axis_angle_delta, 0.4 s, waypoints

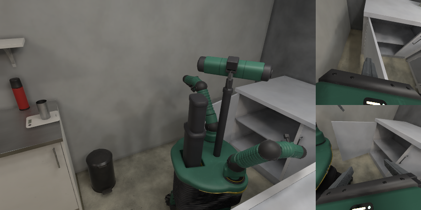R 394 -72 403, 18 83 -53, 94 3 35, 110. L 159 714 440, 70 16 -70, 21 -98 -1, 0. Base. Camera -535 -1036 1292, 13 87 -47, 99 -14 0

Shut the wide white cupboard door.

right position: 0.0 0.0 0.0
left position: 0.9 -2.5 -13.5; rotation: -0.03 -0.04 -1.00 24.2
base: 0.0 0.0 0.0
